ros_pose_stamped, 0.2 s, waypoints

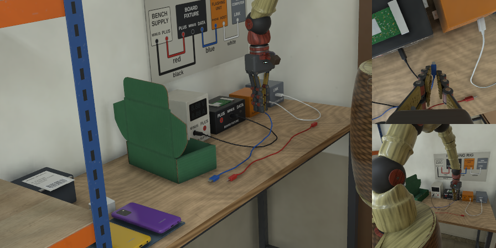R 636 68 72, -2 0 -100, 10 -100 0, 12. Camera -880 1121 617, 85 -43 -31, -47 -88 -7
pose: {position: {x: 0.6357, y: 0.0677, z: 0.0721}, orientation: {x: -0.999, y: -0.049, z: 0.010, w: 0.001}}
gripper: {position: 0.0117}

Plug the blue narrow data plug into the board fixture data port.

pose: {position: {x: 0.6561, y: 0.0765, z: 0.0682}, orientation: {x: -0.992, y: -0.128, z: 0.009, w: 0.003}}
gripper: {position: 0.0001}
